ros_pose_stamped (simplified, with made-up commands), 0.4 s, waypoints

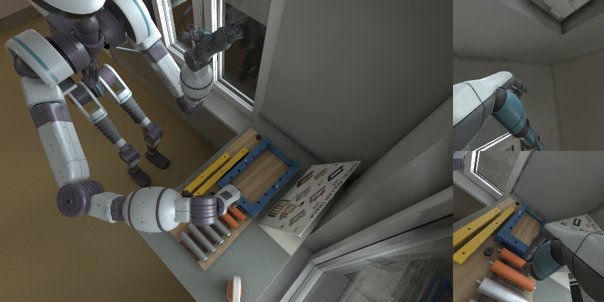R 846 -88 911, 8 0 -100, 11 99 1, 8, tips 22 44 153, 30 72 155, 5 73 155. L 585 127 1449, 18 -66 73, -78 -55 -30, 119, tips 21 14 152, 30 -130 154, 6 -130 154. Base. Camera 1028 -362 1937, -29 39 -87, 78 62 2
right_pose: {position: {x: 0.8457, y: -0.0876, z: 0.9105}, orientation: {x: 0.057, y: 0.998, z: 0.001, w: 0.041}}
right_gripper: {position: 0.0084}
right_thumb: {thumb_x: 0.0216, thumb_y: 0.0436, thumb_z: 0.1534}
right_index: {index_x: 0.0297, index_y: 0.0720, index_z: 0.1548}
right_middle: {middle_x: 0.0055, middle_y: 0.0728, middle_z: 0.1545}
left_pose: {position: {x: 0.5847, y: 0.1271, z: 1.4491}, orientation: {x: 0.235, y: -0.282, z: 0.849, w: 0.379}}
left_gripper: {position: 0.1190}
left_thumb: {thumb_x: 0.0214, thumb_y: 0.0135, thumb_z: 0.1519}
left_index: {index_x: 0.0299, index_y: -0.1296, index_z: 0.1536}
left_middle: {middle_x: 0.0058, middle_y: -0.1301, middle_z: 0.1545}
base: {forward: 0.0000, left: 0.0000, turn_left: 0.000}

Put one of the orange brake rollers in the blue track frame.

right_pose: {position: {x: 0.8443, y: -0.1084, z: 0.8889}, orientation: {x: 0.062, y: 0.997, z: 0.020, w: 0.045}}
right_gripper: {position: 0.0248}
right_thumb: {thumb_x: 0.0217, thumb_y: 0.0353, thumb_z: 0.1534}
right_index: {index_x: 0.0300, index_y: 0.0806, index_z: 0.1548}
right_middle: {middle_x: 0.0055, middle_y: 0.0807, middle_z: 0.1542}
left_pose: {position: {x: 0.5847, y: 0.1262, z: 1.4491}, orientation: {x: 0.235, y: -0.282, z: 0.849, w: 0.379}}
left_thumb: {thumb_x: 0.0213, thumb_y: 0.0135, thumb_z: 0.1519}
left_index: {index_x: 0.0299, index_y: -0.1295, index_z: 0.1536}
left_middle: {middle_x: 0.0058, middle_y: -0.1300, middle_z: 0.1545}
base: {forward: 0.0000, left: 0.0001, turn_left: 0.000}
